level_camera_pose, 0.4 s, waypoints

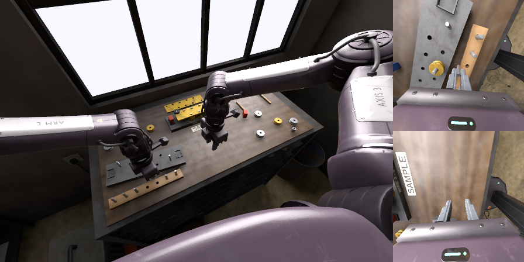R 64 556 364, 0 100 0, 52 0 -85, 32. L -176 588 246, 0 100 0, 58 0 -81, 8. Base. Camera 661, 0 79 61, 100 0 0
R516639341500600500552500415032 L456647311500600500558500419008 B500500500

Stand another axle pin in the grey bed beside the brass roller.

L455635317500600500568500427000
